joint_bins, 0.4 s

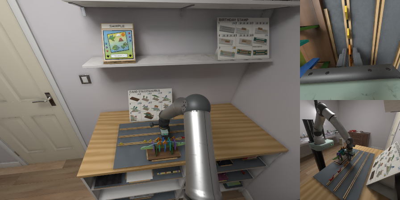R joints 15 49 17 95 -20 40 -78, 591 -28 867, -2 0 -100, 100 0 -2, 15. Torso joints 571. Base. Camera 21 139 1603, 83 -10 -55, -12 -99 0

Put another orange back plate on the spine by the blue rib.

128 128 128 128 128 129 128 0 128 128 128 128
